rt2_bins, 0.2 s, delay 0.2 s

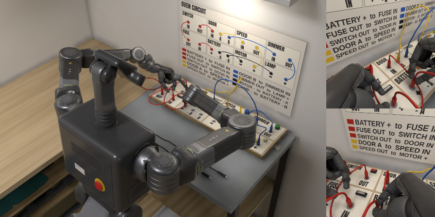R 563 129 67, 0 58 -82, 100 1 0, 0, tips 15 38 124, 16 55 125, 6 44 71, -10 40 63, -21 39 57. L 573 231 71, -20 -52 -83, -94 34 1, 5, tips 15 -32 124, 16 -61 125, 6 -44 74, -10 -40 66, -22 -39 59. Base. Camera -477 -747 1186, 54 53 -65, 67 -74 -5

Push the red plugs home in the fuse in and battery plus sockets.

0 127 128 126 128 128 128 255 128 128 128 128 128 128 128 128 128 128 129 127 128 128 128 128 128 128 128 128 128 241 128 128 128 128 128 128 128 128 128 128 128 128 128 128 128 128 128 128
